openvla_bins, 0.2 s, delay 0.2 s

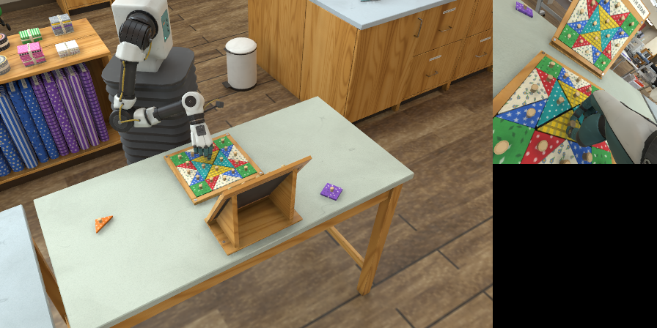R -152 -32 1738, 2 73 68, 32 64 -70, 2, tips 15 33 125, 16 58 126, 6 44 66, -10 41 59, -22 40 53. Base. Camera 1182, -2 -74 -68

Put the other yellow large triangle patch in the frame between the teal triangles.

128 124 125 128 128 128 36 128 121 127 127 136 127 128 128 129 128 128 129 128 128 128 128 128 128
